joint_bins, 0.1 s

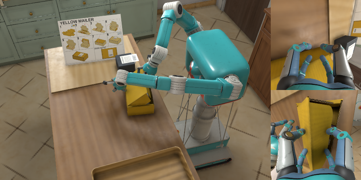R joints 148 20 -119 85 -51 58 126, 480 30 150, 40 -6 -91, -54 79 -29, 76, tips 0 -44 123, 44 0 123, 0 45 123, -44 0 123. L joints 111 21 -108 36 -24 68 -28, 625 -9 94, 3 -53 -84, 60 -67 44, 36, tips 0 25 123, 25 0 123, 0 -25 123, -25 0 123. Torso joints 325. Base. Camera 792 1161 1329, -15 -66 -73, -97 24 -2

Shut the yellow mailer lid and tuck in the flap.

129 127 127 131 126 125 131 151 128 128 128 128 128 128 128 128 128 128 128 128 128 128 128 127 128 128 128 73 128 128 128 128 128 128 128 128 128 128 128 128 128 128 128 128
